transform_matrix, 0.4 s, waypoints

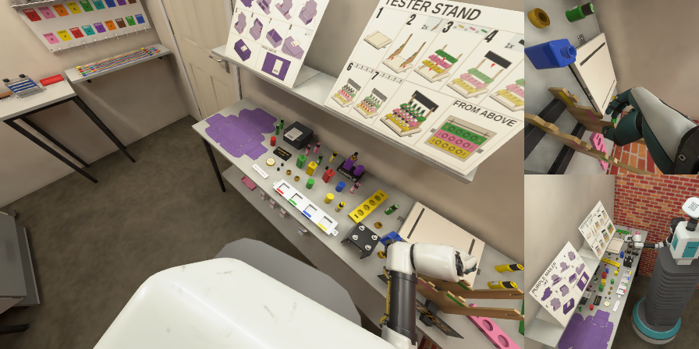R 351 -446 108, -21 -60 -77, 94 -34 0, 22, tips 15 28 125, 24 65 125, 6 65 125, -10 40 66, -21 39 60. Base. Head 26 55. Camera 55 27 711, 51 25 -82, 44 -90 0
matrix: 0.262 0.941 -0.214 0.351 0.722 -0.338 -0.604 -0.446 -0.641 0.003 -0.767 0.108; gripper: 0.022; thumb: 0.015 0.028 0.125; index: 0.024 0.065 0.125; middle: 0.006 0.065 0.125; ring: -0.010 0.040 0.066; little: -0.021 0.039 0.060
base: 0.000 0.000 0.000
head: 0.453 0.961

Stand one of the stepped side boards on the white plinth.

matrix: 0.257 0.941 -0.220 0.351 0.727 -0.339 -0.598 -0.447 -0.637 -0.006 -0.771 0.067; index: 0.024 0.066 0.125; middle: 0.006 0.064 0.125
